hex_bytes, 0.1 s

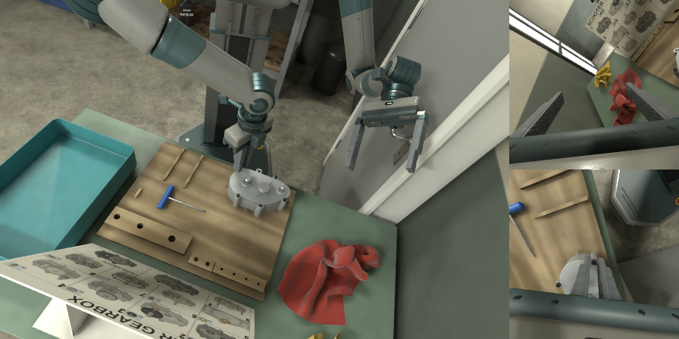R 83 681 518, 0 100 0, 71 0 71, 15. L 375 489 413, -28 36 -89, -57 68 46, 128. Base. Camera 757, 14 79 59, 98 -18 0

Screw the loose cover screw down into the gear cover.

800800800802801A8EFA8800800800800800800000800800800
